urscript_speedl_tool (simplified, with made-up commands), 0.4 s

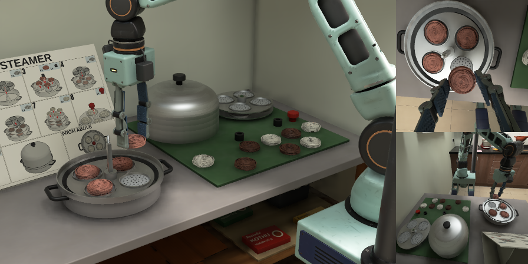R -139 477 1101, 0 100 0, 58 0 81, 53. Base. Camera 636, 0 40 92, 100 0 0

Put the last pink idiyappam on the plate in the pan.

speedl(in_tool([0.000, -0.005, 0.107, -0.02, -0.01, -0.01]), a=5)
rq_move(160)
set_base([0.000, 0.000, 0.000])
